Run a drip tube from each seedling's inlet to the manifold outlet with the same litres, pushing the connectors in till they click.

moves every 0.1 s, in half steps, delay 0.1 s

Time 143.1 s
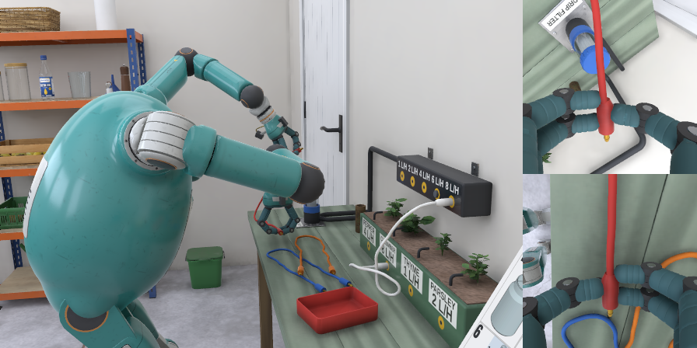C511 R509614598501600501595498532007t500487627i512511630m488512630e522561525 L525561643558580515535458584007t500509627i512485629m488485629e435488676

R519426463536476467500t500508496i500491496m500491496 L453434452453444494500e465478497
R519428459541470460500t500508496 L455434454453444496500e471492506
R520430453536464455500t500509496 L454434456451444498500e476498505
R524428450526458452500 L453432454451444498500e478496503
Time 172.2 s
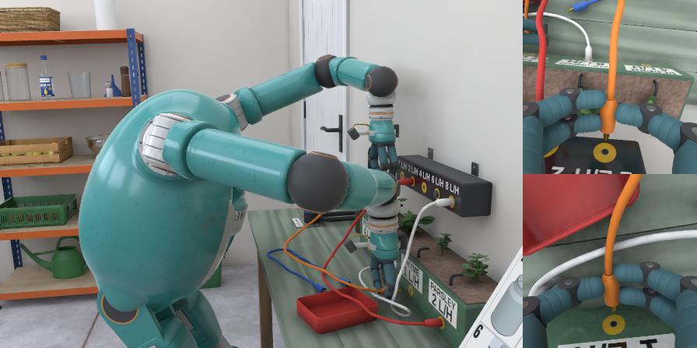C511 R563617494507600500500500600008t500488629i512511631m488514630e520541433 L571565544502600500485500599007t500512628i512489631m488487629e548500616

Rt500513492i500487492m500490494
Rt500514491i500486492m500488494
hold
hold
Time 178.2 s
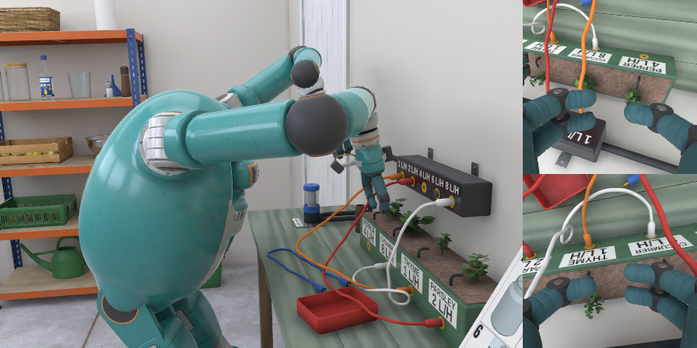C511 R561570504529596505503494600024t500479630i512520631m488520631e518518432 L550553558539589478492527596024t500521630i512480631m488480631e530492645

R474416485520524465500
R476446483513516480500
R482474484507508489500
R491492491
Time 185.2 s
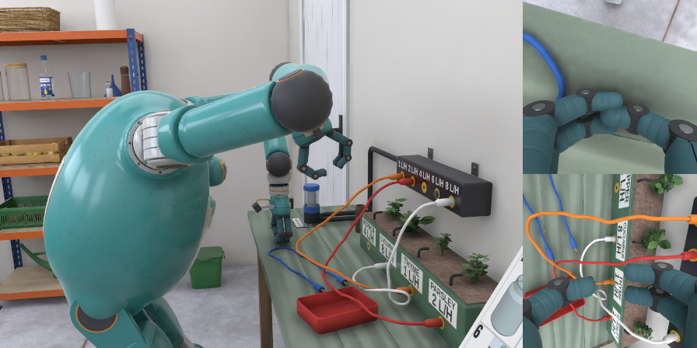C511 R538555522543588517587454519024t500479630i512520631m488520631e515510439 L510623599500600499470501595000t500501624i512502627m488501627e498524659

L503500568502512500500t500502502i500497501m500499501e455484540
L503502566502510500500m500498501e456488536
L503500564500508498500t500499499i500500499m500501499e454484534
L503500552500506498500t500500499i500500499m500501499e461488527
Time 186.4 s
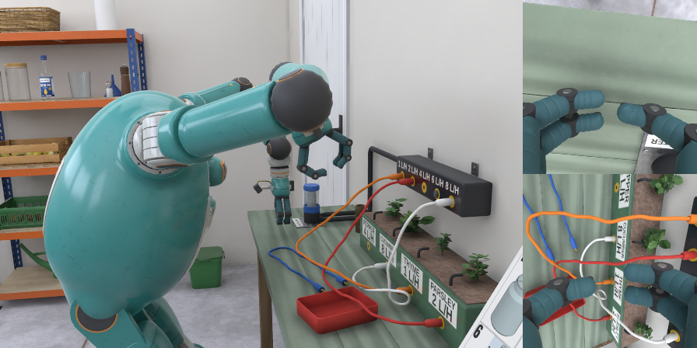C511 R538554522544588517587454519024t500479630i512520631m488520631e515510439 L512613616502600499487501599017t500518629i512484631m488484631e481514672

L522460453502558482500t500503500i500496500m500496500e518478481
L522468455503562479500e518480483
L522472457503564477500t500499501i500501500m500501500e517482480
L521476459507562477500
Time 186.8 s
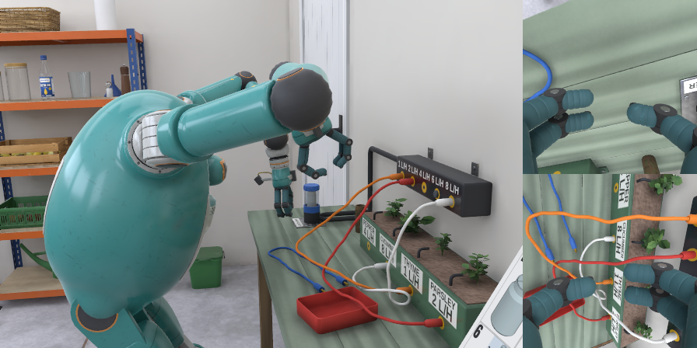C511 R538555522544588517587454519024t500479630i512520631m488520631e514510439 L517604606516599498530498595029t500524629i512478631m488478631e484510668

L520472457509562477500t500498500
L522470455511560478500
L526468450513556478500i500501500
L524470454511546480500t500499500m500501500
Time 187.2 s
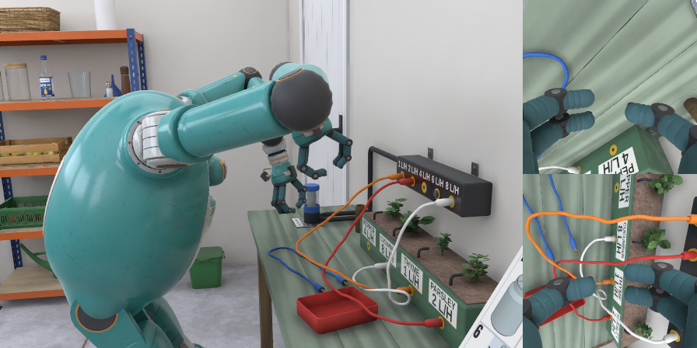C511 R538554522544588517587454519024t500479630i512520631m488520631e515510439 L523597596530595495568483571026t500522630i512479631m488479631e488507664

L518478465507528489500
L511486478503514494500
L505494491
hold
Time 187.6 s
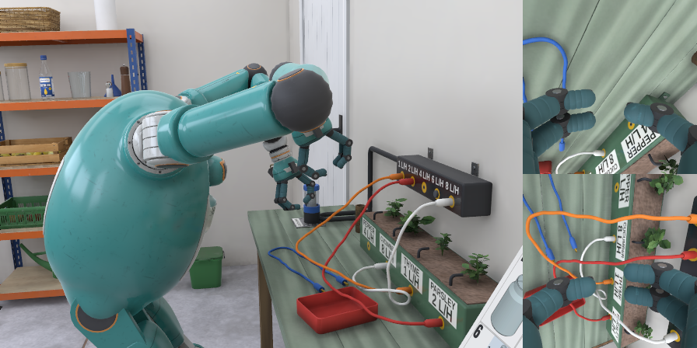C511 R538554522544588517587454519024t500479630i512520631m488520631e515510439 L526593589536593493579473556025t500521630i512480631m488480631e493504658

L500500500
hold
L496506497500500502500t500496500i500505500m500506500
L488516489503502506500
L476532475504506516500t500496500i500505500
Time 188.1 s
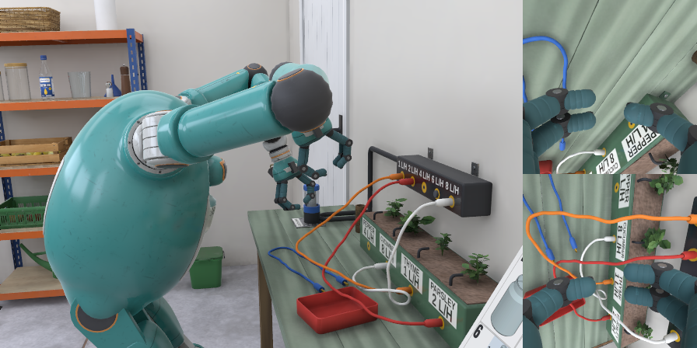C511 R538554522544588517587454519024t500479630i512520631m488520631e515510439 L526594589536593493579474556023t500521630i512480631m488481631e493504658

L464550458508512527500t500497500i500505500m500506500
L457560449511518537500t500497500i500505500m500506500e561520425
L457564447512520541500t500497500i500505500m500506500
L464562454506516533500t500496500i500505500m500506500
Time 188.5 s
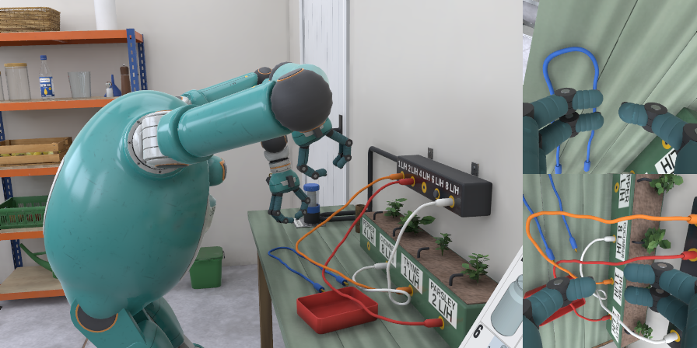C511 R538554522544588517587454519024t500479630i512520631m488520631e515510439 L519604581518598497587486548012t500516630i512487631m488488631e503508647

L474556471503508522500t500496500i500505500m500506500
L486550486501504510500t500496500i500506500
L495548495t500495499m500503499
L498542498t500495499
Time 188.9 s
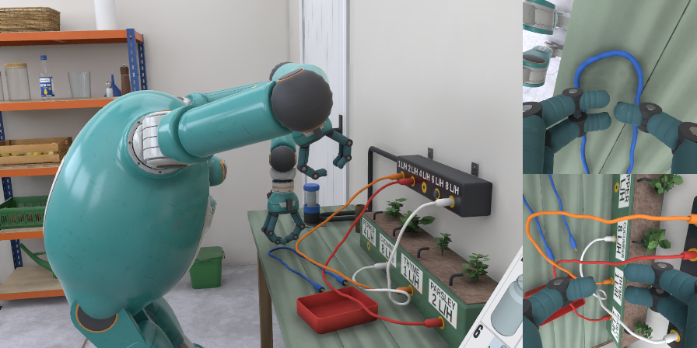C511 R538554522544588517587454519024t500479630i512520631m488520631e515510439 L513616574500600500592500540001t500512630i512493631m488495631e511517637

L500530500t500495500
L500518500t500500499i500502499m500501499
L500512500t500499498i500503498m500502498
Lt500497497i500505497m500504498
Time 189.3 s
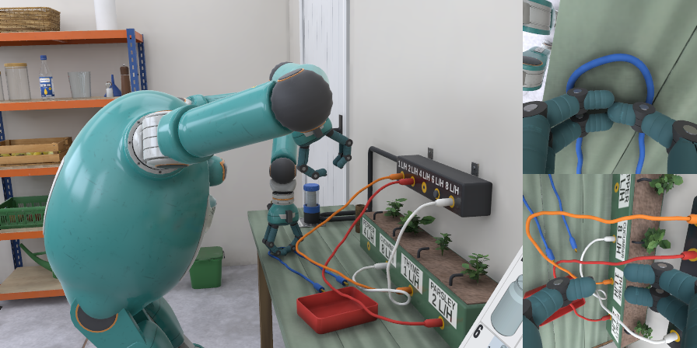C511 R538554522544588517587454519024t500479630i512520631m488520631e515510439 L512623574500600500592500540000t500507630i512495631m488496631e512522635

Lt500496498m500505498
L500502500
L500502500
hold
L500502502
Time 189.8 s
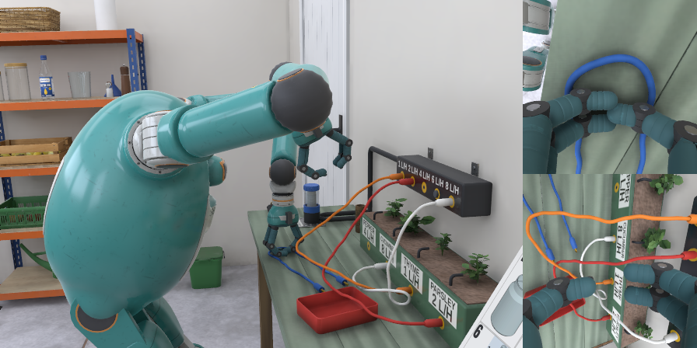C511 R538554522544588517587454519024t500479630i512520631m488520631e515510439 L512624574500600500592500540000t500506628i512498629m488499629e512522635

L499502508
L496502517e495494511
L492502527e490492519
L491502536e486494530
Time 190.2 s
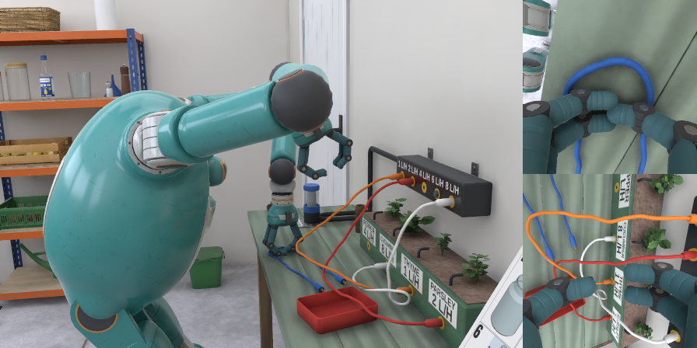C511 R538555522544588517587454519024t500479630i512520631m488520631e515510439 L512624576500600500592500540000t500506628i512498629m488499629e512522636

L493504539e484494532
L494504543
L494504549
L495504555500502500500
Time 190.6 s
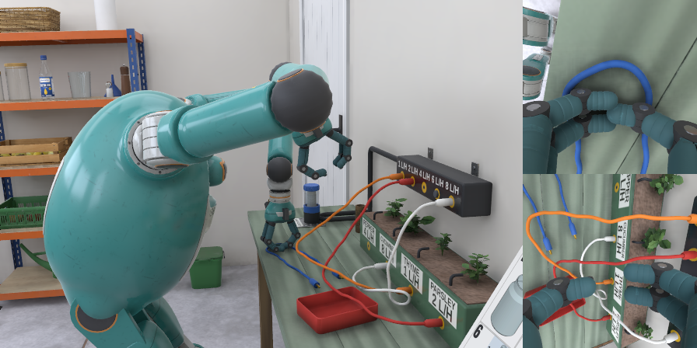C511 R538555522544588517587454519024t500479630i512520631m488520631e515510439 L510624585500600500592500540000t500506628i512498629m488499629e508520643

L496504563500504500500
L497504569500506500500
L499504569500506500500
L501504568502508500500
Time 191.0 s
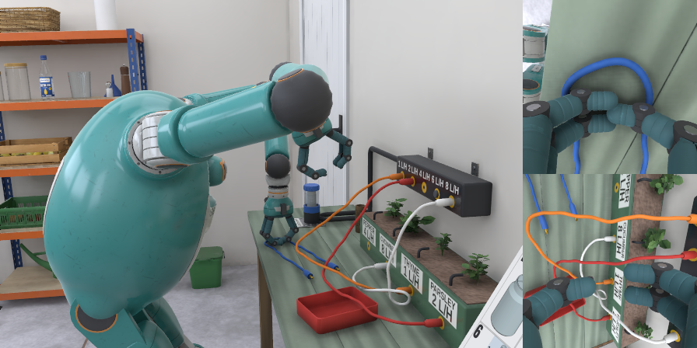C511 R538554522544588517587454519024t500479630i512520631m488520631e515510439 L510624598500600499593500537000t500506628i512498629m488499629e501518653

L501504568502508502500
L501504568500508502500e460486536
L501504568500506500500e458484536
L501504566500506500500e453494541
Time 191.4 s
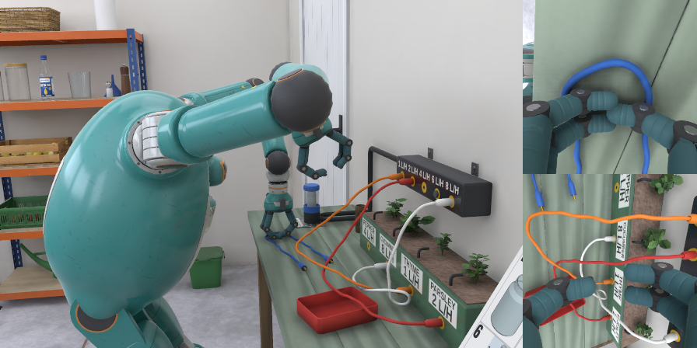C511 R538554522544588517587454519024t500479630i512520631m488520631e515510439 L510624612500600500595500531000t500506628i512498629m488499629e492515663

L501504564e447510543
L501504556500502500500
L501504540502502500500
L501500520
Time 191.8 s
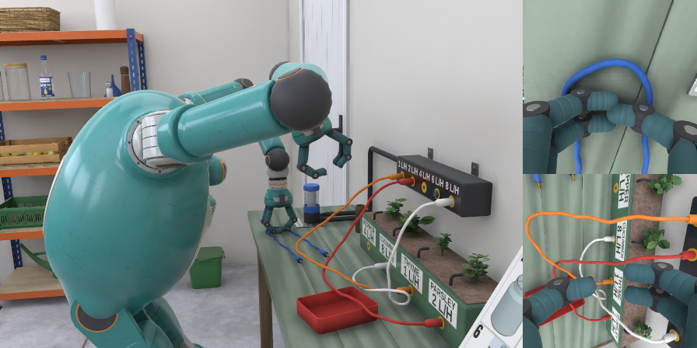C511 R538554523544588517587454519024t500479630i512520631m488520631e514510439 L510624624500600499596500528000t500506628i512498629m488499629e482515671

L499490506
L501470496t500499499i500501500m500501499
L506450485t500505501i500493501m500493501
L512438470499500494500t500512501i500485501m500485501
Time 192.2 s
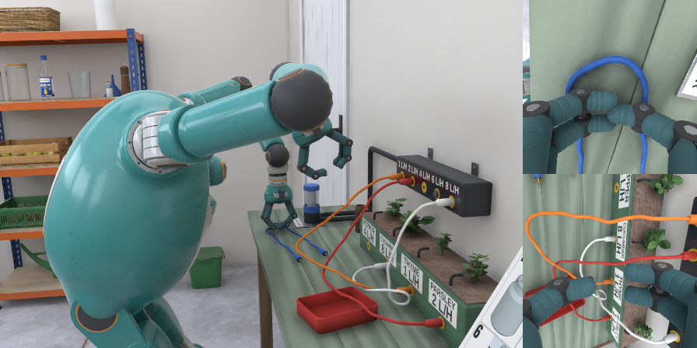C511 R538554523544588517587454519024t500479630i512520631m488520631e515510439 L510620625500600500596500528000t500507628i512498629m488498629e480513672

L520434453498496486500t500514503i500483501m500483501
L530436437497494478500t500510501
L540440424494492469500e523478477
L547444417493490465500m500497500e536478467
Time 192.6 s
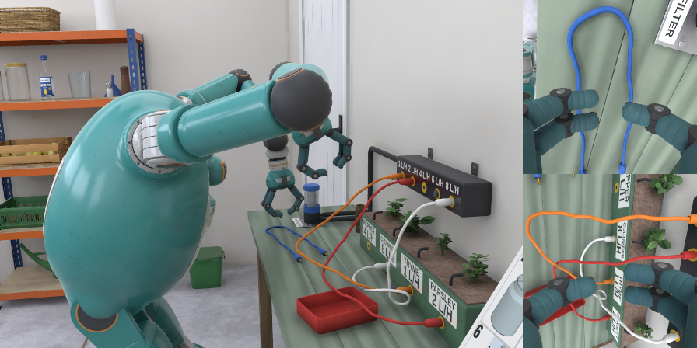C511 R538554522544588517587454519024t500479630i512520631m488520631e515510439 L516606613513599499594488531021t500520630i512482630m488482630e479508671

L547446417494490469500
L539456430495492476500
L528468452496496484500
L515484474
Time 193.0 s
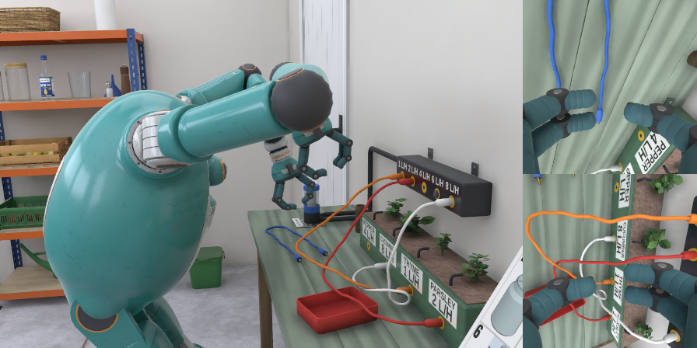C511 R538554522544588517587454519024t500479630i512520631m488520631e515510439 L526595597534594496588470538024t500521630i512480631m488480631e488504663

L507494489
hold
hold
hold
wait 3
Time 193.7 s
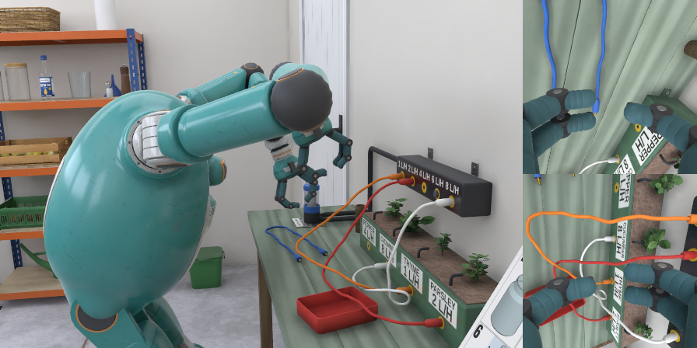C511 R538554522544588517587454519024t500479630i512520631m488520631e515510439 L527593594535593495587469538024t500521630i512480631m488480631e490503661

hold
L508506485501500504500
L520514465502502512500
L534528441506508527500
L544540423508512541500
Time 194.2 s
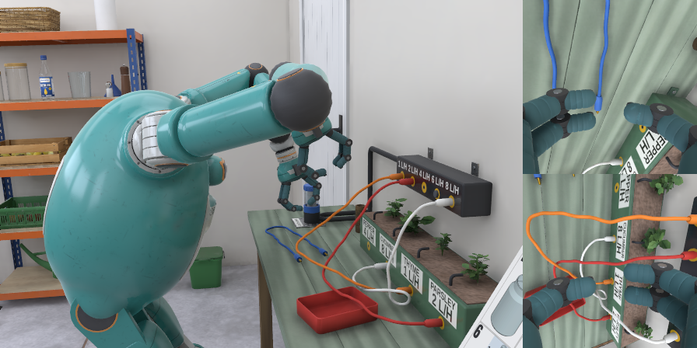C511 R538554523544588517587454519024t500479630i512520631m488520631e515510439 L530596589529596496589474537024t500521630i512480631m488480631e494504657

L537548430506510544500
L526552450505506536500
L514554472503504520500e534544453
L506554487e519534475
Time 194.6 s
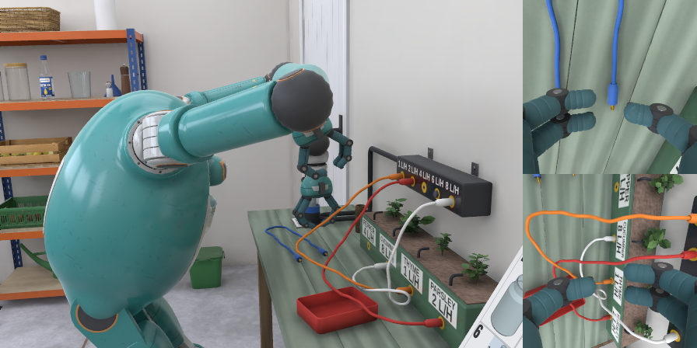C511 R538554522544588517587454519024t500479630i512520631m488520631e515510439 L536606576501600500595499530024t500521630i512480631m488480631e509511638

L501544496e509524491
L502528500
L500514500
hold
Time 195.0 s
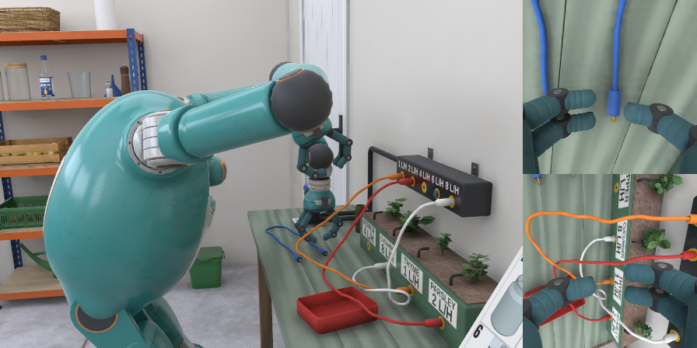C511 R538554522544588517587454519024t500479630i512520631m488520631e515510439 L537615575500600500596500529024t500521630i512480631m488480631e512517634

hold
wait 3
L500498500
hold
hold
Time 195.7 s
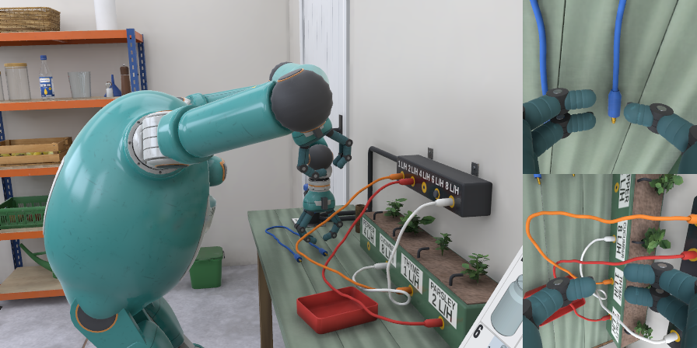C511 R538554522544588517587454519024t500479630i512520631m488520631e515510439 L537614575500600500596500529024t500521630i512480631m488480631e512517634

hold
L504508499500498500500
L508516499500496500500
L508526499500496500500
L508532497500496500500
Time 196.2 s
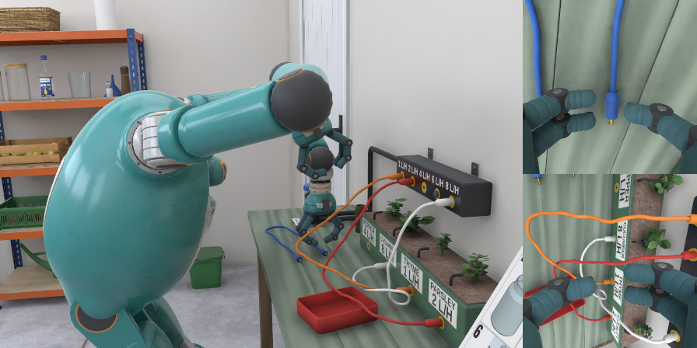C511 R538554522544588517587454519024t500479630i512520631m488520631e515510439 L538617575500600500595500531024t500521630i512480631m488480631e512519633

L505534495
L505528493t500494500i500504500m500504500
L503522496i500505500m500505500
L501512496t500494500i500505500m500505500
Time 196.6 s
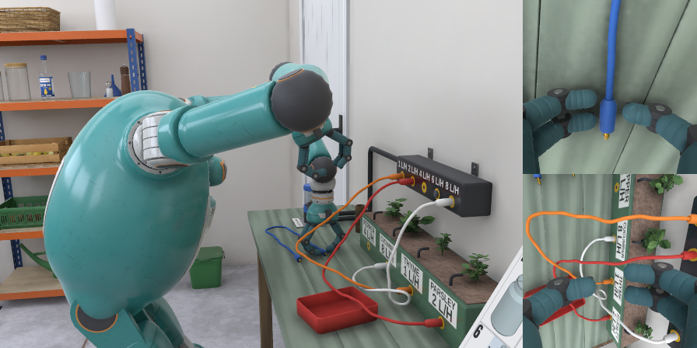C511 R538554522544588517587454519024t500479630i512520631m488520631e515510439 L539623574500600500595500532019t500518629i512482631m488482631e514524631

L498510498i500505500m500505500
Li500504500m500505500
L498508500t500504501i500504501m500499501
Lt500500499i500501500m500501500
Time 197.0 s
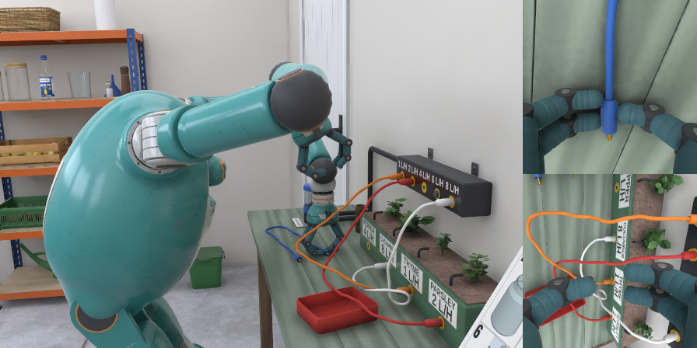C511 R538554522544588517587454519024t500479630i512520631m488520631e515510439 L539623574501600500595499532011t500515629i512487630m488486630e514524631

Lt500494496i500505497m500505497
Lt500488493i500508495m500509495
Lt500488493i500509495m500510495
Lt500488494i500510496m500511496
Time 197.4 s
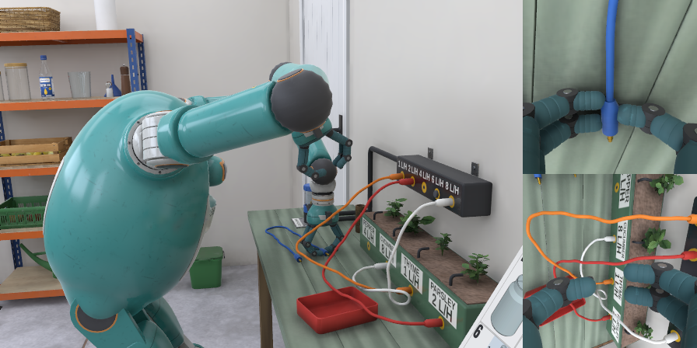C511 R538555522544588517587454519024t500479630i512520631m488520631e515510439 L539624574500600500595500532008t500513627i512488628m488488629e514525631

R500502502 Lm500511496
R496512513500500502500 L500494502i500510496
R488526530501500504500 L500482502t500488494e498482502
R477540558501498508500 L505458505e493468509
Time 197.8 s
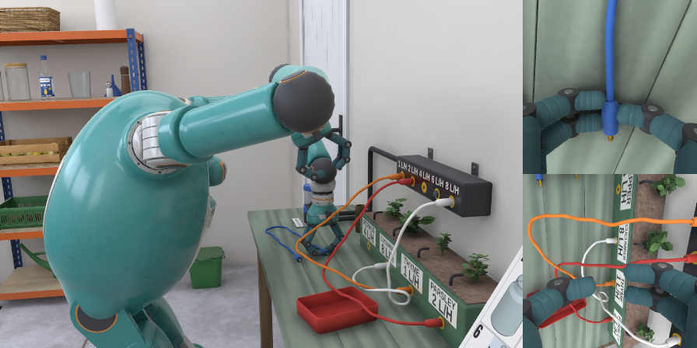C511 R537556524543589517587455518024t500479630i512520631m488520631e516511440 L539623574500600500595500532008t500513628i512489629m488488629e514524631

R466546581504498512500 L508440511499498496500t500487492i500511495m500512494e488458518
R464540581506498511500 L513434522495494478500e477444537
R471530566509498507500 L517440534492488459500
R477520554512498502500 L524438545489480447500
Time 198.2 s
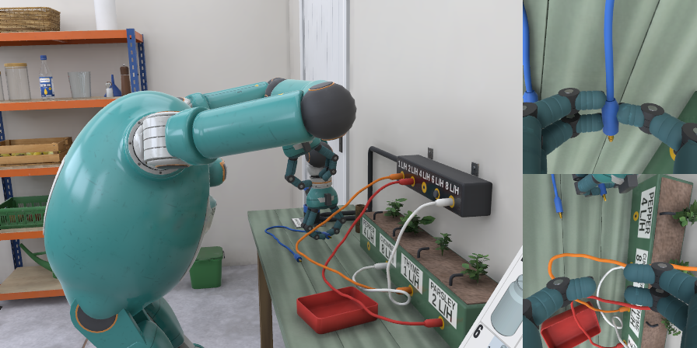C511 R530565540536591520590461519024t500479630i512520631m488520631e526516455 L542611578511599498593490536007t500513628i512489629m488489629e511515635

R476522548512498502500 L529440551486476443500
R472540560511498505500 L538442559485474448500
R470558575509498505500 L545444565486474455500
R473570568499500510500e521542580 L535458554492482471500
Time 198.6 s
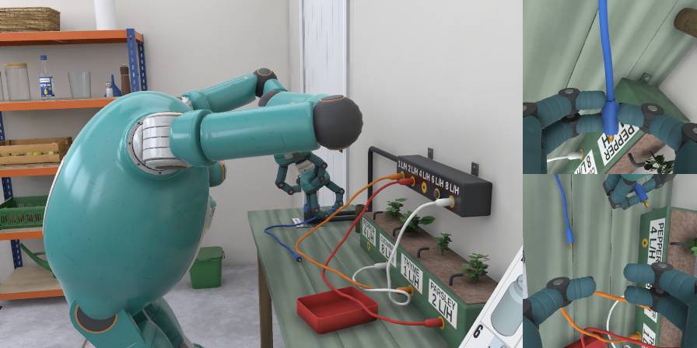C511 R525572553533590528591461517024t500479630i512520631m488520631e531522465 L550597589550586494575460553007t500513628i512489629m488489629e501508651

R480570549488500518500 L523474533496492484500
R490558530484500518500 L512486515499498492500
R494552517484500518500
R496560515475500526500
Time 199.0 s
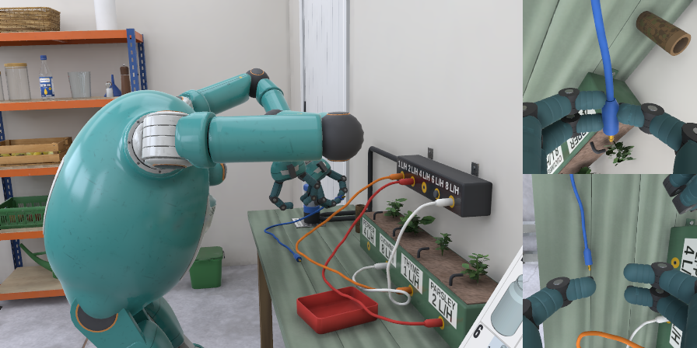C511 R521586563522595521595474519024t500479630i512520631m488520631e535530480 L554592596560580495567454559007t500513628i512489629m488489629e494508658

R496576517468500533500
R498578514473500528500
R497570508484500518500
R499562504493500507500
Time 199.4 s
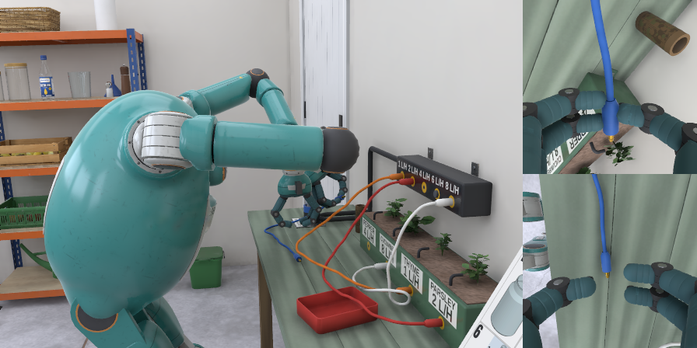C511 R520602565502600502598498521024t500479630i512520631m488520631e535538491 L554592596560580495567454559007t500513628i512489629m488489629e494508658

R498558502
R500544500
R500528500
R500512500
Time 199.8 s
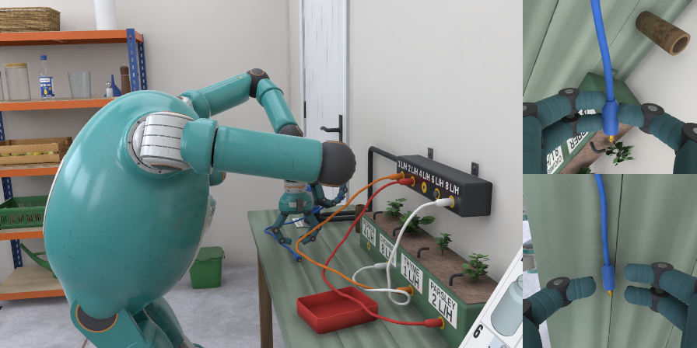C511 R520613566500600500598500522024t500479630i512520631m488520631e534545494 L554592595560580495567454558007t500513628i512489629m488489629e494508658

Re502496500
hold
hold
R499508496
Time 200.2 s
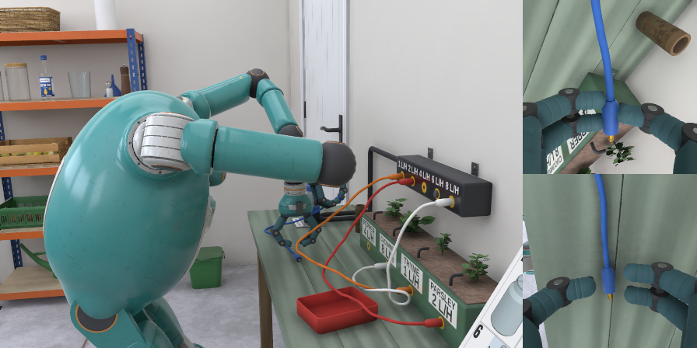C511 R520614566500600500598500522024t500479630i512520631m488520631e534546494 L554592595560580495567454558007t500513628i512489629m488489629e494508658

R499516492500498500500
R499526490500494500500
R499532490500494500500
R501532490500496500500
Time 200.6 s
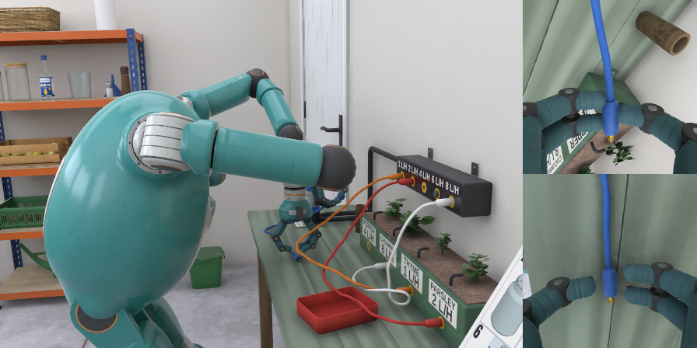C511 R519618564500600500597500524024t500479630i512520631m488520631e534547493 L554592595560580495567454558007t500513628i512489629m488489629e494508658

R501528492t500504500i500496500m500496500
R501522496t500505500i500495500m500495500
R502512498i500495500m500495500
R500508498t500503500i500495500m500495500
